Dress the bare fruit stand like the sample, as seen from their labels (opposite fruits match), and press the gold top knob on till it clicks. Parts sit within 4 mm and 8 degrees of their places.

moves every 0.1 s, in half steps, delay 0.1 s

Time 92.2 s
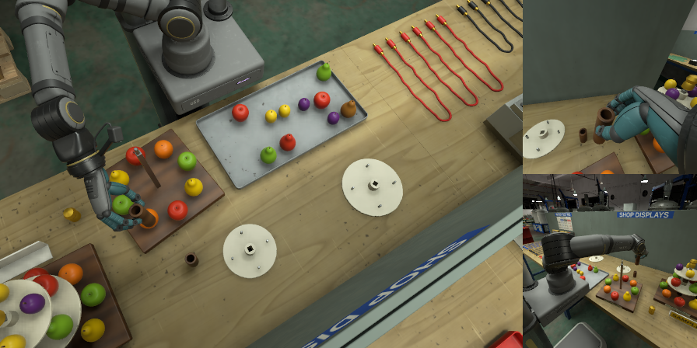C567 R444662297561579493489499401022t513522604i518556605m504556605e400622403

R465416619501486498500e487512606
R492422618501486498500
R516444608500488500500
R525470588502490501500e504514569
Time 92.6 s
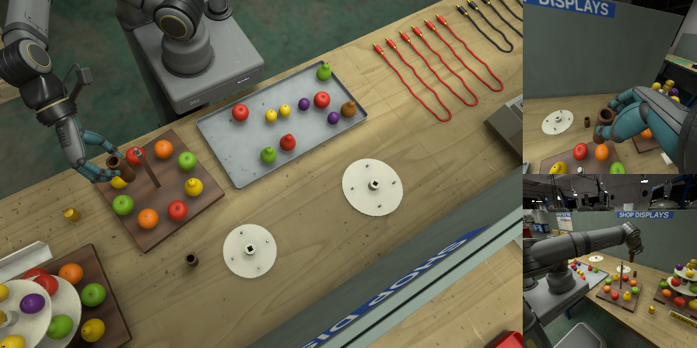C567 R436648317561579497496500400022t513522604i518556605m504556605e398623421

R520488555e499518541
R511496526e495516517
R504498507501496498500e497508503
Re498502499
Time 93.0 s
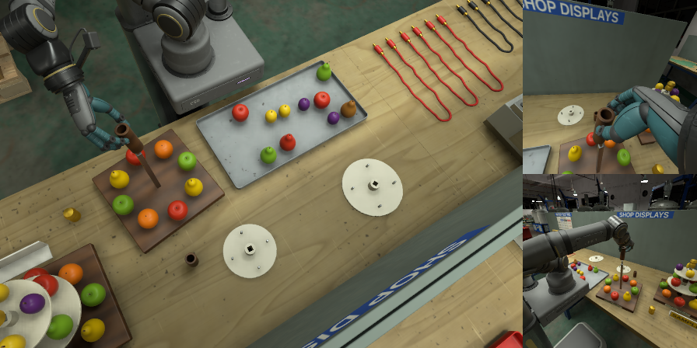C567 R440645329561579500500500400022t513522604i518556605m504556605e398625431

hold
hold
R502504499501500513500e501498496
R502510499500500523500e501496496
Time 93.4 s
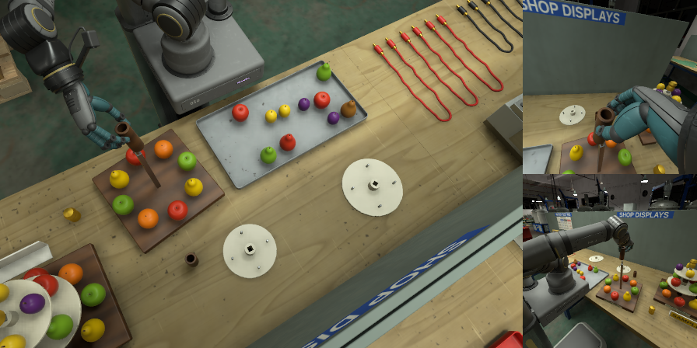C567 R440645329562579501501500400022t513522604i518556605m504556605e398625431

R505518497500500523500e501496496
R503524497
R502530499
R501530498
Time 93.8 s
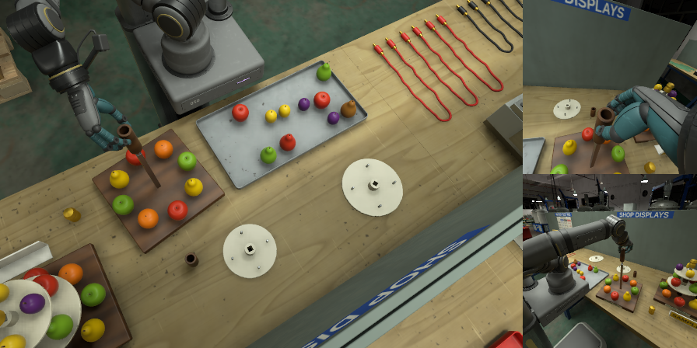C567 R440647329553585500501500400022t513522604i518556605m504556605e398625430

R501528498
R501526498
R501528498
R502530499
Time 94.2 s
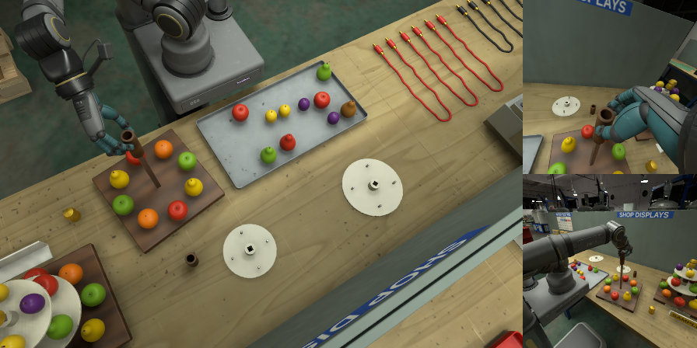C567 R440652329552585500501500400022t513522604i518556605m504556605e398626431

R502524499
hold
Rt502512497
hold
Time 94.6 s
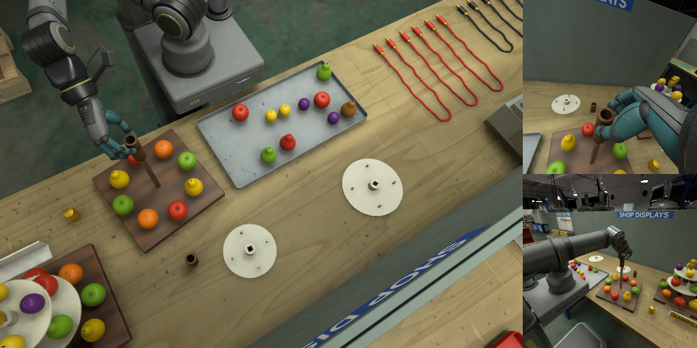C567 R440656329552585500501500400022t513522604i518556605m504556605e397627431

hold
hold
hold
R501500496
hold
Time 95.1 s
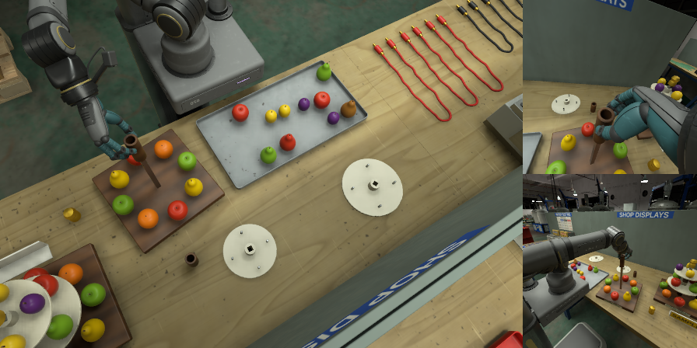C567 R440656329552585500501500400022t513522604i518556605m504556605e397627431

hold
hold
R501532498
R501566498
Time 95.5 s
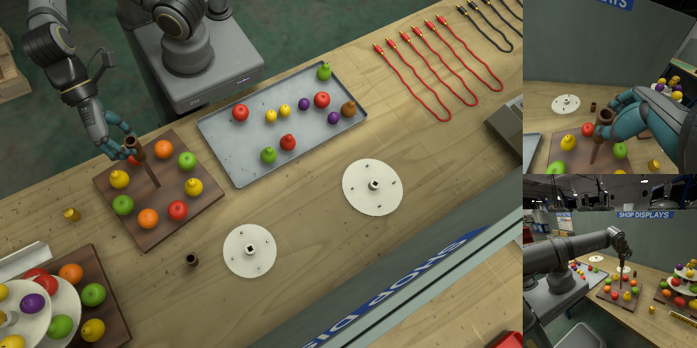C567 R440656329552585500501500400022t513522604i518556605m504556605e397627431

R500594500
R500602500
R502602501e488528497
R502604499
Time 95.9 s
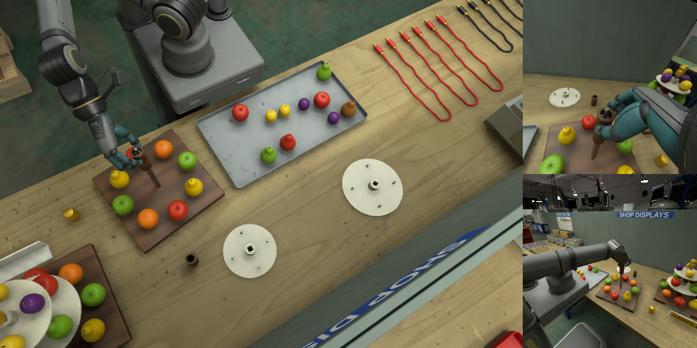C567 R440671329553585501501500400022t513522604i518556605m504556605e396630431

R502602499
R501602498
R501602498
R500598500
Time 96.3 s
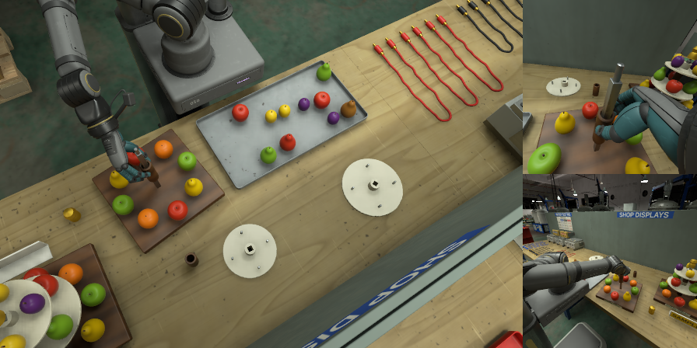C567 R440689329553585501501500400022t513522604i518556605m504556605e394634429

R502576501
R500548500
R501526498e495512495
R501514498
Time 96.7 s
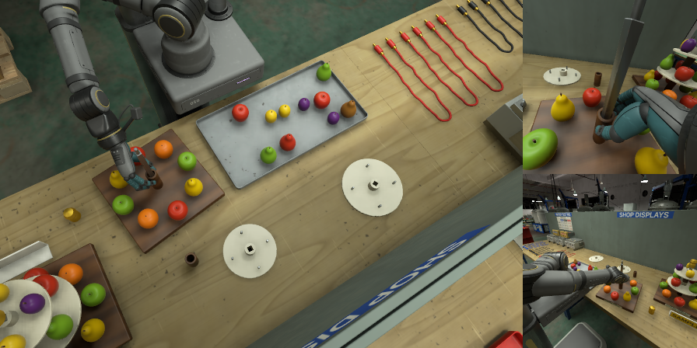C567 R440701329553585500501500400022t513522604i518556605m504556605e393637426

R501508498500502500500
hold
hold
hold
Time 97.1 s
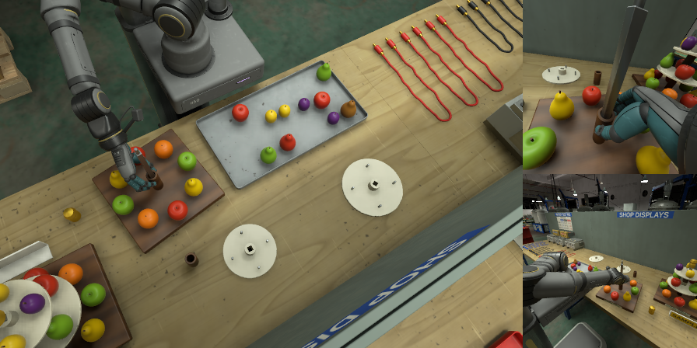C567 R440702329553585500500500400022t514522604i518556605m504556605e392638426

Rt501509498i499493498m500497499
R502500499t500503500i500498500m500499500
Rt500499500i500501500m500501500
Rt500499500m500502500
Rt500499500i500502500m500502500
R498494499t500498500i500503500m500503500
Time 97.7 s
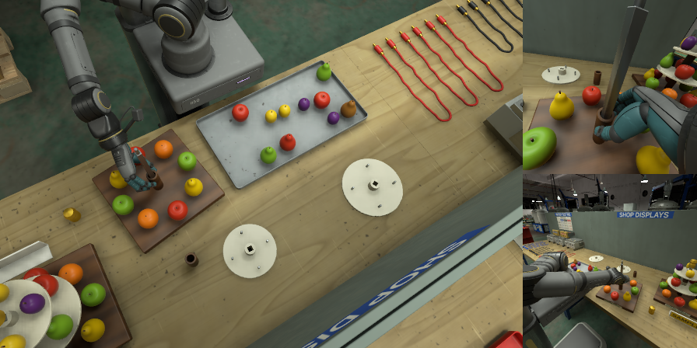C567 R440702329553585500500500400025t513519605i518557606m504557605e393638426

R482468499t500495500i500506500m500506500
R462438496t500492500i500509500m500509500
R449404482500502500500m500508500
R451388461501506498500t499496500
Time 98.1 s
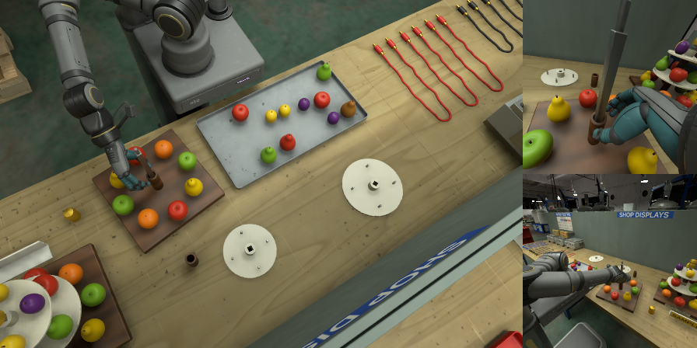C567 R436696328552585500500500400038t513514605i518565606m504564605e393638428

R477396427501508498500e501476452
R509420394501508498500
R542456373499508498500
R565484364499510498500
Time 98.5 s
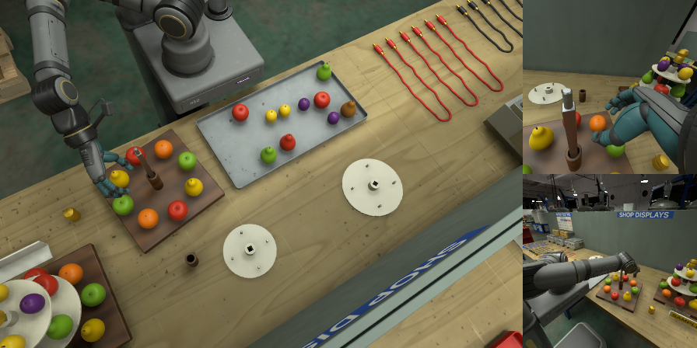C567 R432680316553585498496500400043t513512605i518567606m504568605e393635423

R577504364499510498500i499500500
R583514365499510498500e543482358
R587520366498510499500e555492364
R592524372498510499500e566498369
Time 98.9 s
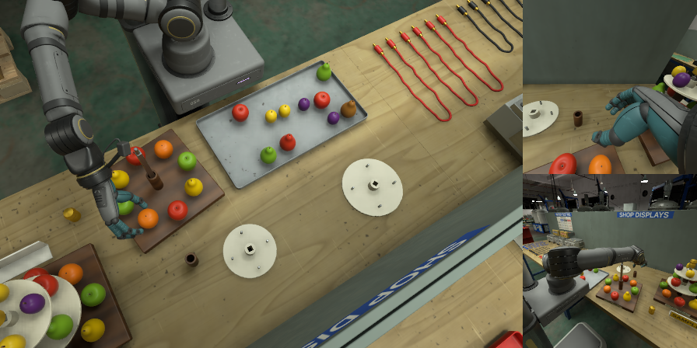C567 R445680293555584496491501400044t512511605i517567606m504568605e398630399

R604524381498512499500e577496378
R615526399498512499500
R631528431496512499500
R645528465496510499500
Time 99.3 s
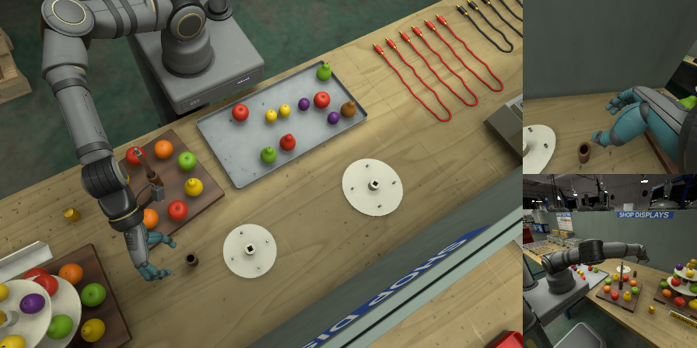C567 R462684274555583493486501401044t512511605i517567606m504568605e409630378

R650528506496510499500
R644526536498510499500
R619522552
R591516552501506498500
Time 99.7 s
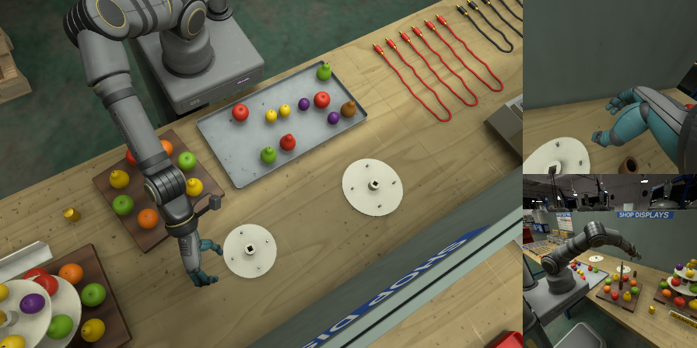C567 R487690275555583489480500402044t512511605i517567606m504568605e429619369

R572508549501506498500
R570504546501506498500
R586506557499508498500
R604512568499510498500
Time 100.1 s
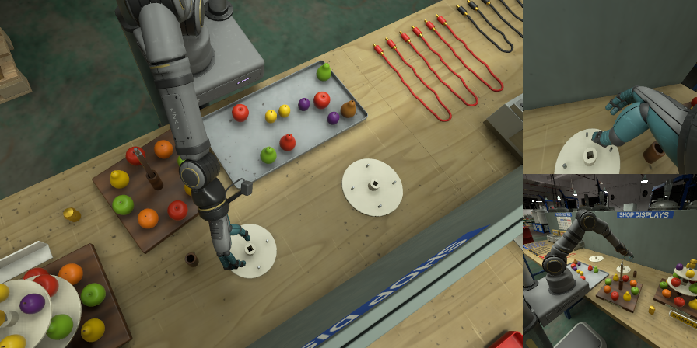C567 R500691283556582488478501403044t512511605i517567606m504568605e457606373

R619516579498510499500
R626518585498510499500
R629520588500510500500
R629520588500510500500
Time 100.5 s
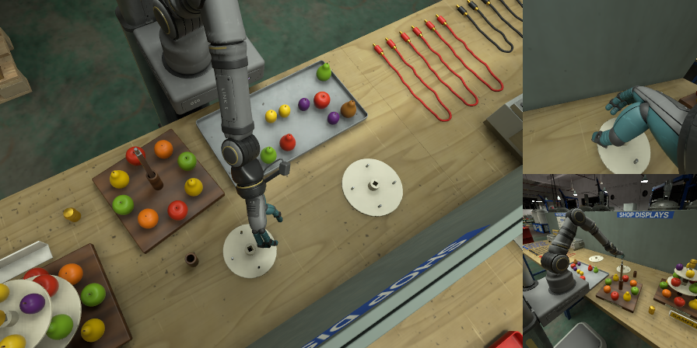C567 R520694297557581484472500404044t512511605i517567606m504568605e481604383

R631518588498510499500
R633520589499508498500
R633520589499508498500
R633520589499508498500
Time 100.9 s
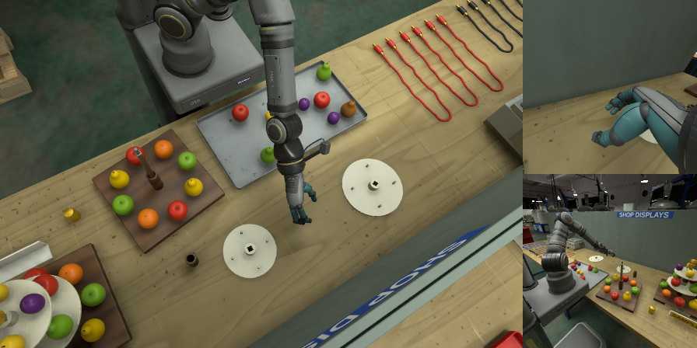C567 R542698311556580480467500406044t512511605i517567606m504568605e500609399

R633520589499508498500
R633518591499510498500
R629520588499510498500
R622522584499508498500e534596578
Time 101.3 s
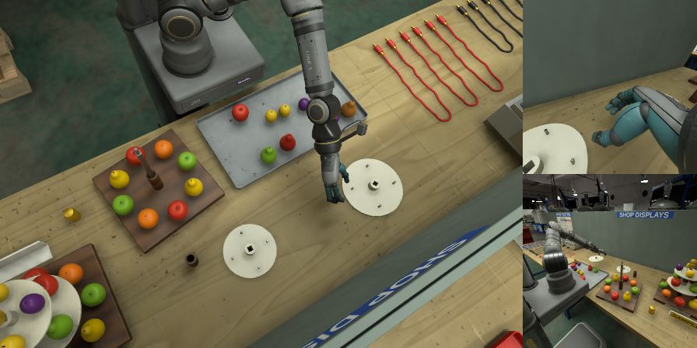C567 R564701326556580477462500408044t512511605i517567606m504568605e513622419

R603532570499506498500e523586552
R577538552499506498500
R543532531
R519516514500502500500
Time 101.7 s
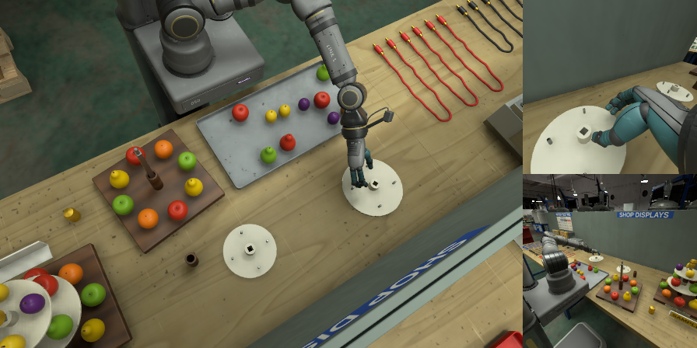C567 R581706337556579474458500409044t512511605i517567606m504568605e518637429

hold
hold
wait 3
R497500497
R497498497
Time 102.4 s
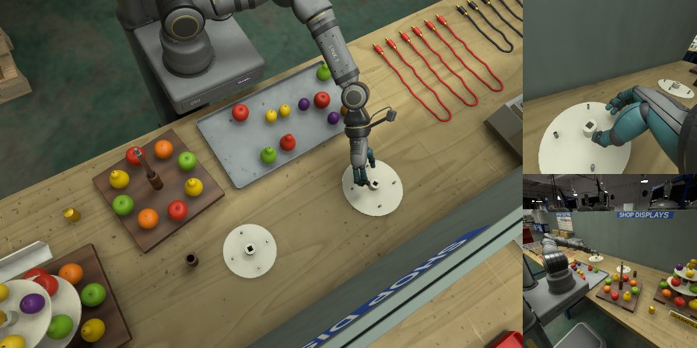C567 R582707338556579474457500409044t512511605i517567606m504568605e519641430

hold
hold
hold
R508514494
R518530488
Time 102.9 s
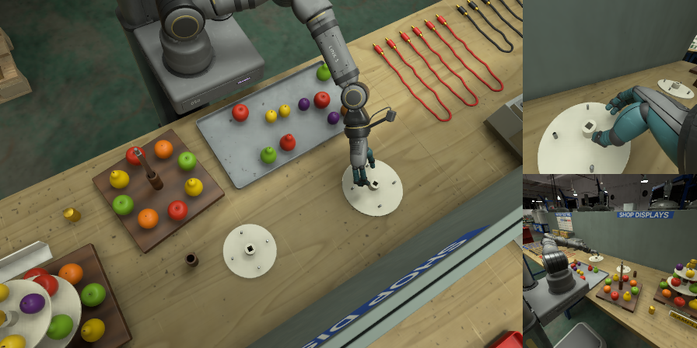C567 R582707338556579474457500409044t512511605i517567606m504568605e519640430

R527544485
R530546483
R525538486
R517528490
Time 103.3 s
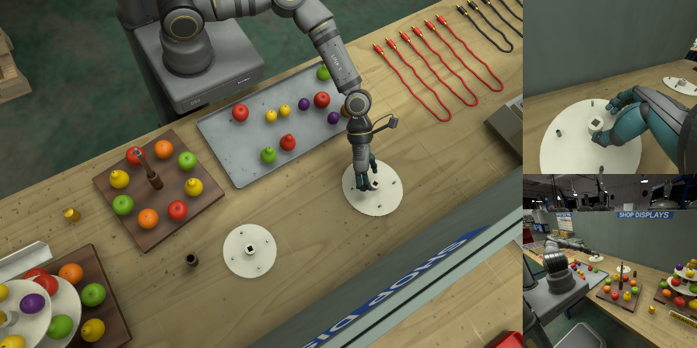C567 R586713336555579474457500410044t512511605i517567606m504568605e520647426

hold
hold
hold
hold
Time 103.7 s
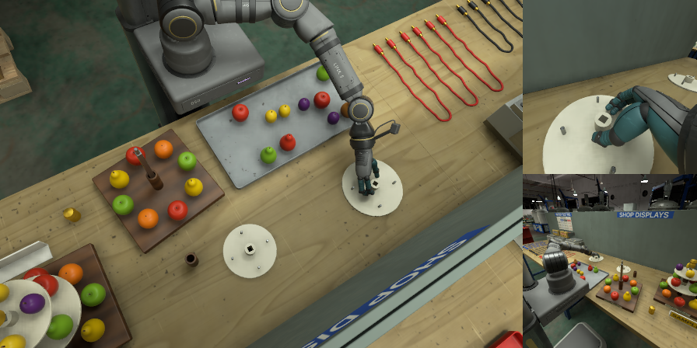C567 R588717335555579474457500410044t512511605i517567606m504568605e521651424

R501500498t500506500i500494500m500494500
Rt500511500i500489500m500489500
Rt500512500i500488500m500488500
R501500498t500512500i500487500m500488500
Rt500503500i500497500m500496500
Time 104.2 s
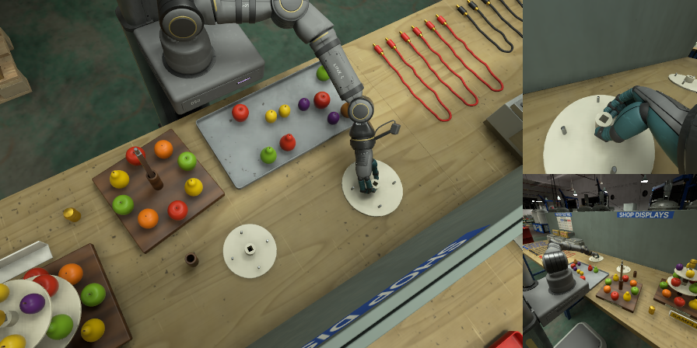C567 R588717335556579474457500409024t512520605i517557606m504557605e521651424

Rt501505498i500497498m500501499
Rt501510496i500495497m500501498
R498494499t501513496i500493497m500499498
R496464499t501511497
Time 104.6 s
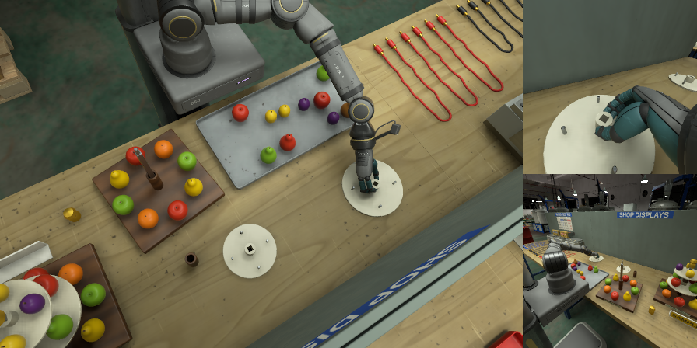C567 R589717335555579474458500409023t513521604i518557605m504557605e521651424

R487430501500502500500t501511498i500490498m500496500
R455408506500514500500
R414406509500530500500m500496499
R382416515500542500500
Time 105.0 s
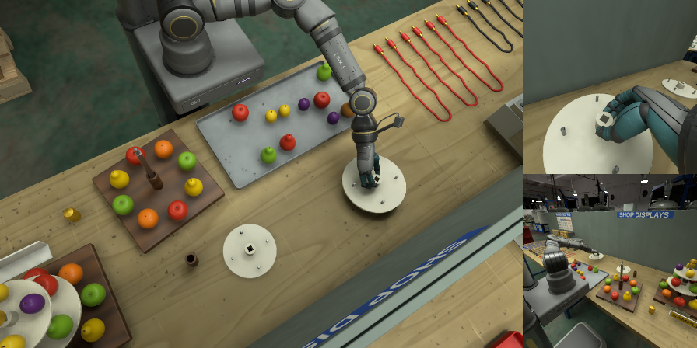C567 R585707336554579472454500411022t512521604i518556605m504556605e520645426

R365424516500548500500t503512497
R358432517500550500500
R356434516500552500500
R355436516499552502500
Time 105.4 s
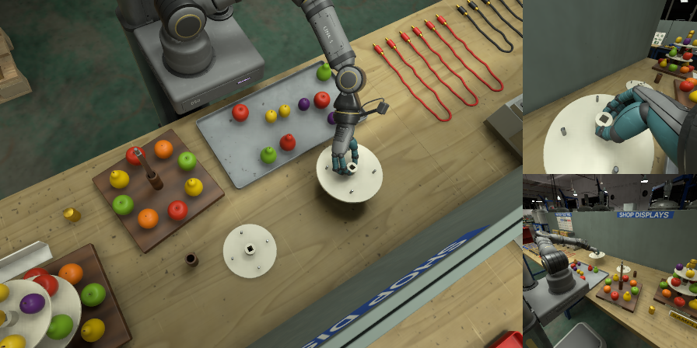C567 R563694338546579459432501426022t512521605i518556606m503556605e515635438

R355434514499552502500
R355436514499552502500
R357434514500552500500
R357436514500552500500
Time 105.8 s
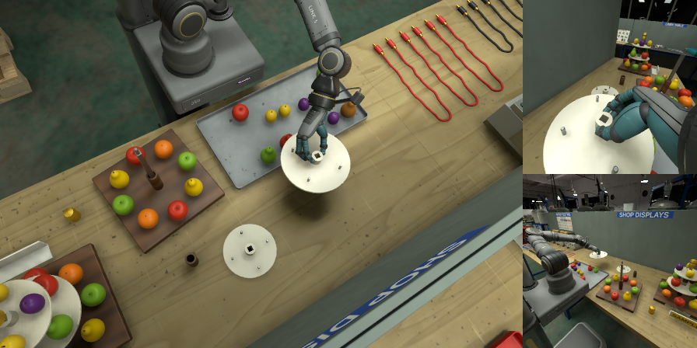C567 R538684340532579447414500449022t513521605i518556606m503556605e510630446

R357434514499552502500
R357436514499552502500
R357434514499552502500
R358436512500552500500
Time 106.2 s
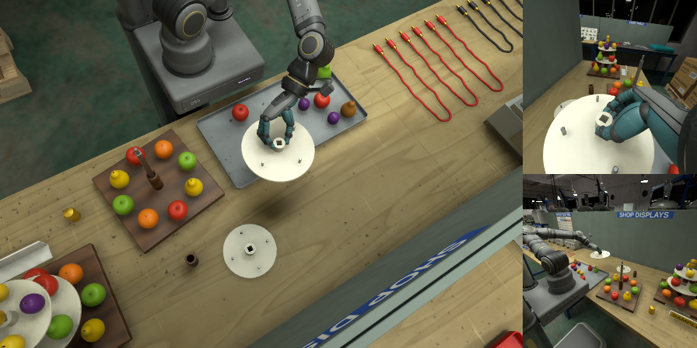C567 R514673343515579440403500476022t513521605i518556606m503556605e505626451

R358434512500552500500
R358436510499552502500
R356436510499552502500
R354438503499552502500
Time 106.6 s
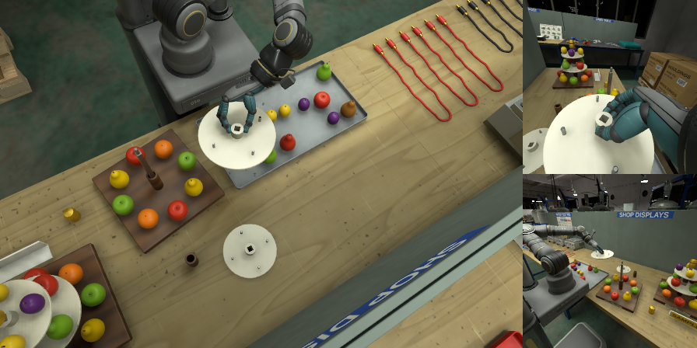C567 R490662345497579439400501505022t513521605i518556606m503556605e503624452

R354442495499550502500
R354448480499550502500e526476422
R356456464499550502500e528470393
R362470443499550502500e524466361
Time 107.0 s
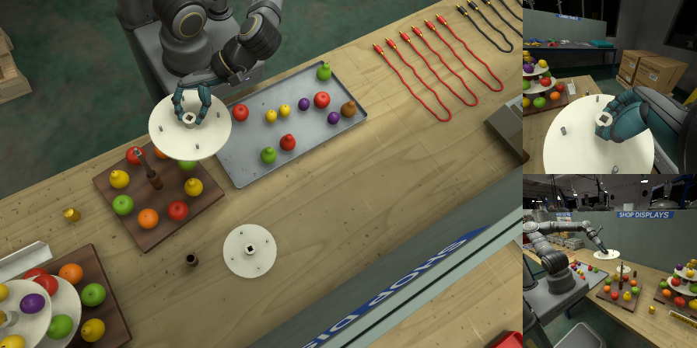C567 R465653344480579442406500533022t513521605i518556606m503556605e506621444

R373484427499550502500
R396506425499544502500
R420520436498536501500
R451522459498522499500
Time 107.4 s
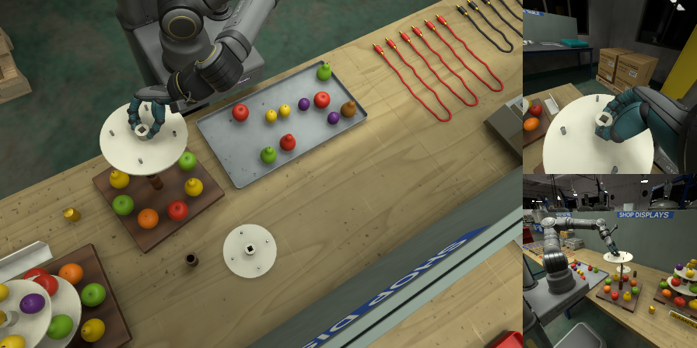C567 R445651333464579451418499558022t513521605i518556606m503556605e510616420

R477512479
hold
hold
hold
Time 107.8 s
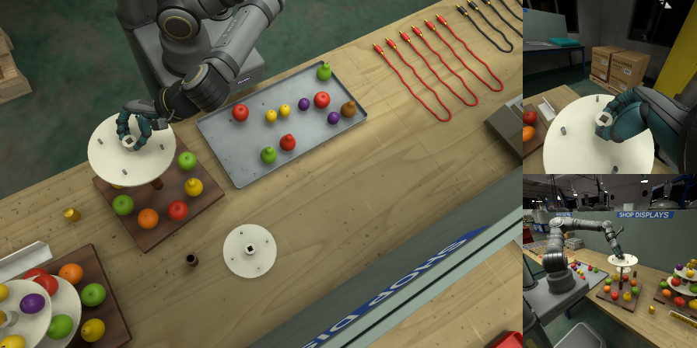C567 R440654329461579453423500563022t513521605i518556606m503556605e509617409

R500502500501504498500
R502508501501506496500
R502516501
R501524498
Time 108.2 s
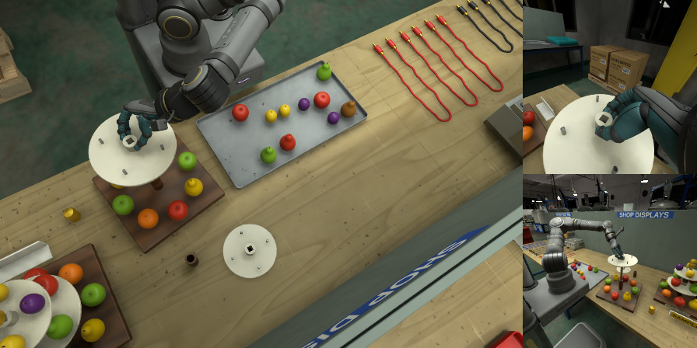C567 R440655330461580454424501565022t513521605i518556606m503556605e509617409

R499528498501502498500
R498530499
R498528499
R500526500i498491497m500498500
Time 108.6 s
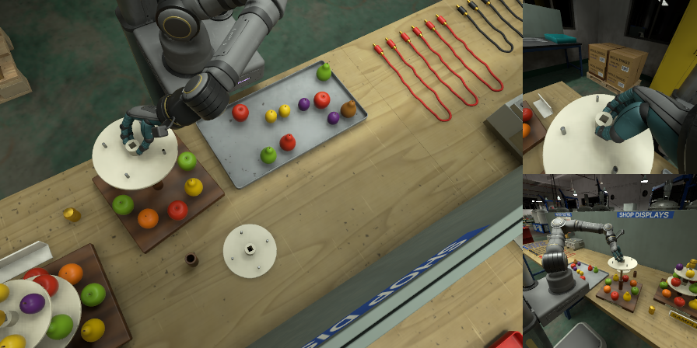C567 R440660330461580454425501566022t513521605i518556606m503556605e510618407

R500526500
R500528500
R498522499
hold
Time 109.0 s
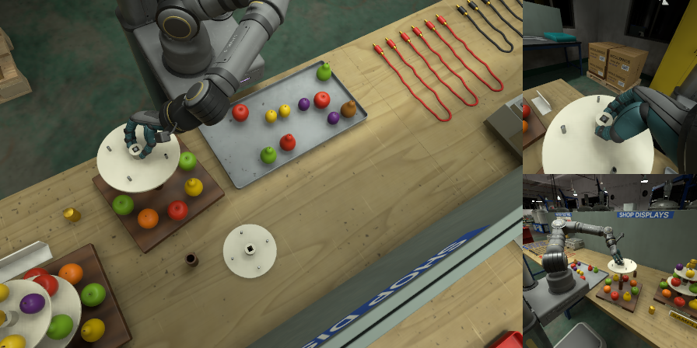C567 R441664330462580454425501566022t513521605i517556605m503556605e510619407

hold
hold
R498530499
R500562500
R500586500
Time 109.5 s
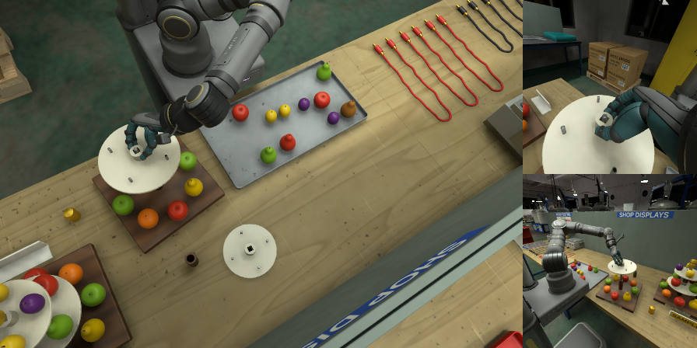C567 R441666330462580454425502566022t513521605i517556605m503555605e511620406

R500592500
R498592499
R498588499
R498568499
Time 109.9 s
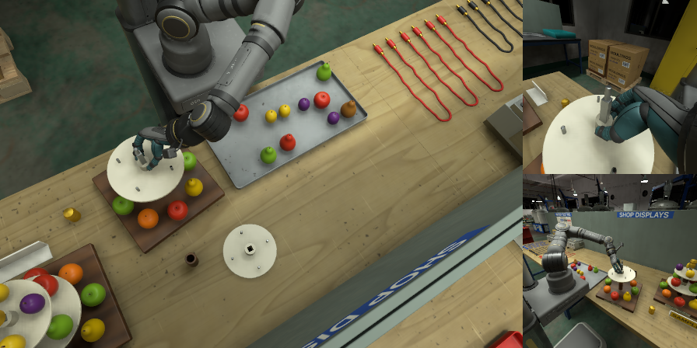C567 R441681330461580454425501566022t513521605i517556605m503555605e513625403

R500546500
R500524500
R500514500
hold
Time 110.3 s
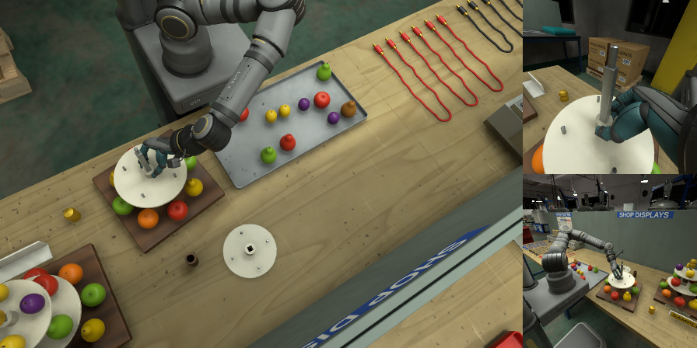C567 R441691330461580454425501566022t513521605i517556605m503555605e514629401

hold
hold
R498500499t501510498i500494499
Rt500503500i500498500m500499500
Rt500499500i500501500m500501500
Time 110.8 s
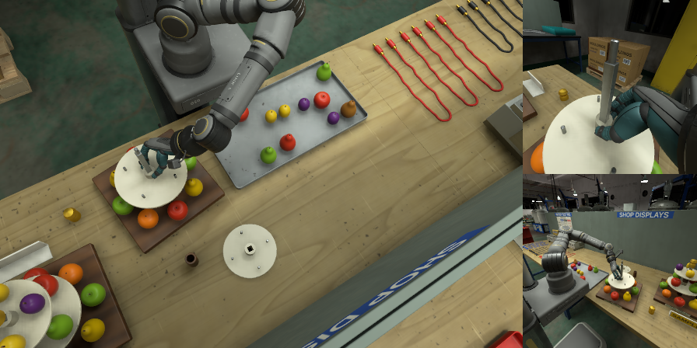C567 R441692330462580454425501566022t513521605i517556605m503555605e514629401

Rt500499500i500501500m500502500
Rt500499500i500502500m500503500
R502496501t500498500i500503500m500503500
R513476514t500495500i500506500m500506500
R530458525502496501500t500493500i500507500m500507500
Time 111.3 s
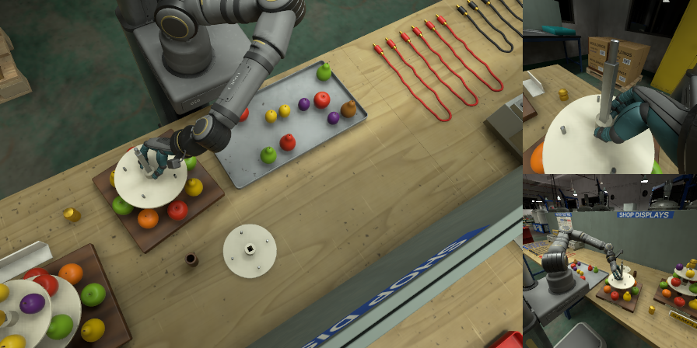C567 R441692330462580454425501566028t513518605i517558606m503558605e514629401

R569458529507478496500t500496500m500506500e496460580
R605472525515458492500i501503500e488452596
R633494516520442489500
R642506511524432488500
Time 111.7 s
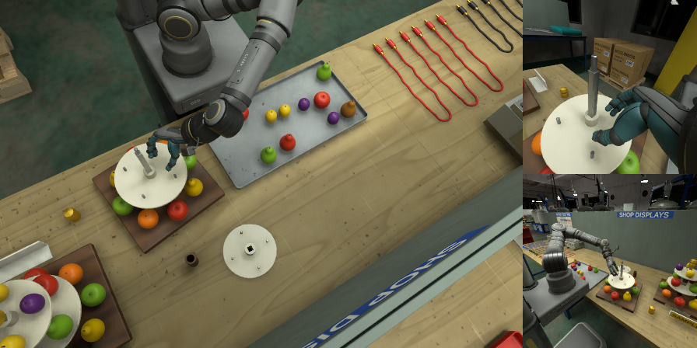C567 R451686334468582453418501558040t513513605i517565606m503565605e514624412

R648514506528426489500
R651516502529424492500
R651516502530424496500
R651516502530426498500
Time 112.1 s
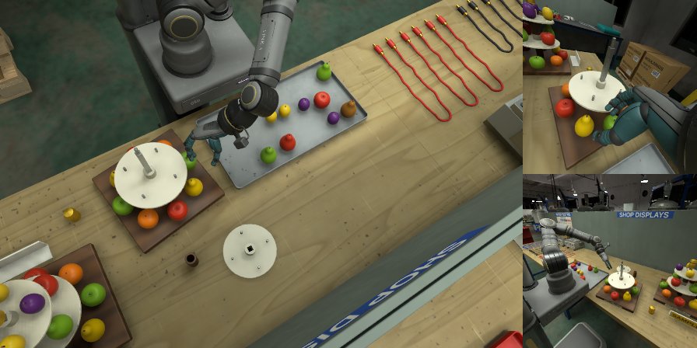C567 R476687336492590458402500520040t513513605i518566606m503566605e510617425

R651516502531426502500
R651516501530424504500
R653516501529424508500
R653516501526424509500
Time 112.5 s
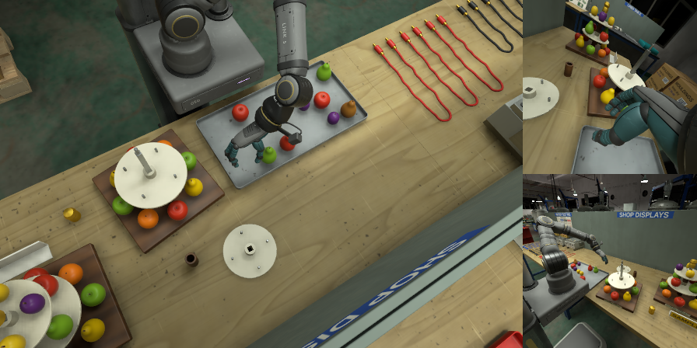C567 R502691337505597474403499477040t513513605i518566606m503566605e507614427

R653516501525426513500
R649518500523428515500
R629528500521434514500
R599538501515444513500
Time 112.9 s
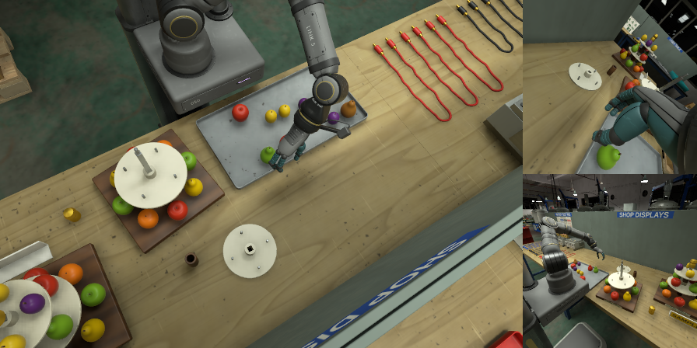C567 R528693338505600492422499438040t513513605i518566606m503566605e509616423

R558532500510464509500
R528518497
hold
hold
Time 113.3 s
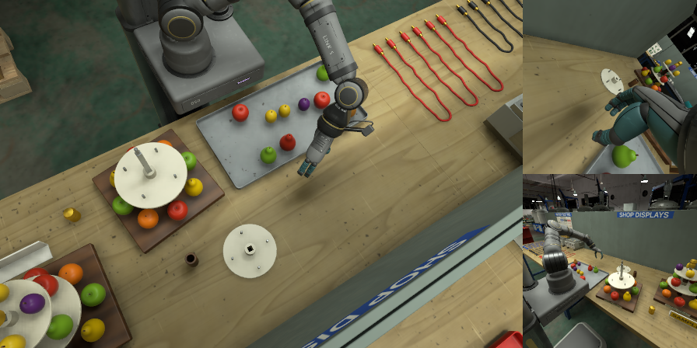C567 R541698339499600500440499420040t513513605i518566606m503566605e512620419

hold
B499500500
B492496500
B479488500
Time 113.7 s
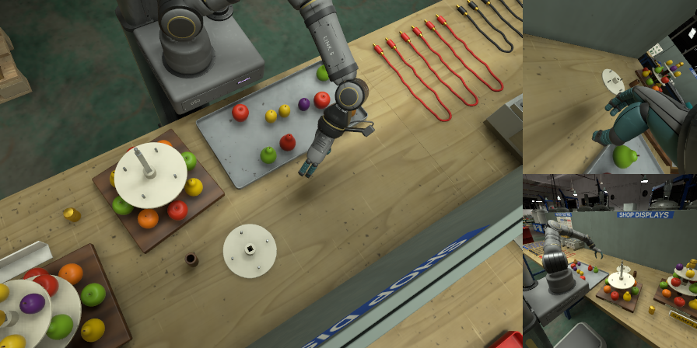C567 R542699339499600500440500420040t513513605i518566606m503566605e512620419

B465481500
B456476500
B453474501
B456476501
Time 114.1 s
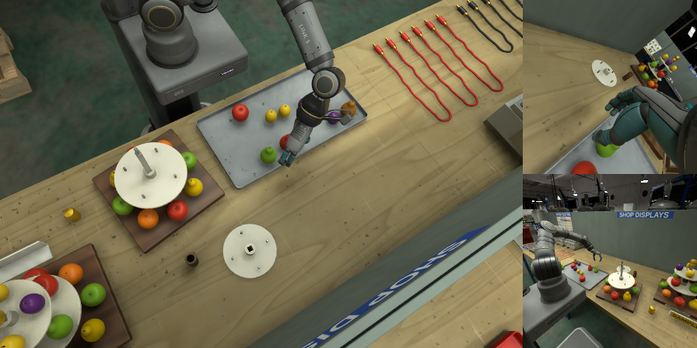C567 R527698347499600500440500420040t513513605i518566606m503566605e500620426

B466482500
B480489500
hold
hold
